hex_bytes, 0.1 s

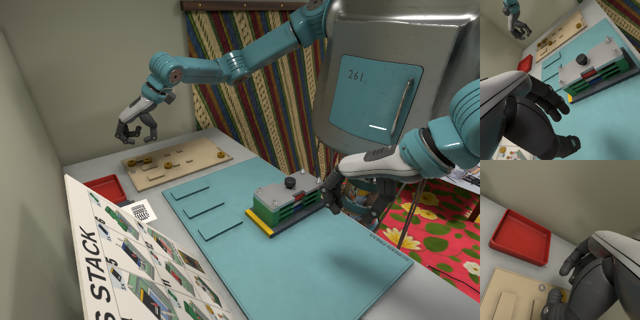R -284 331 634, 1 100 -1, -97 1 -23, 12, tips 17 28 107, 17 66 108, 7 43 74. L 190 292 318, 0 100 0, 82 0 -58, 33, tips 15 -23 125, 24 -71 126, 7 -71 125. Base. Camera 443, 0 52 86, 100 0 0

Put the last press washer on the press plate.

7D68A38FF8007F7972DF8800800800800800800800800800800800800800800800A88800800800800800800800800800800800800
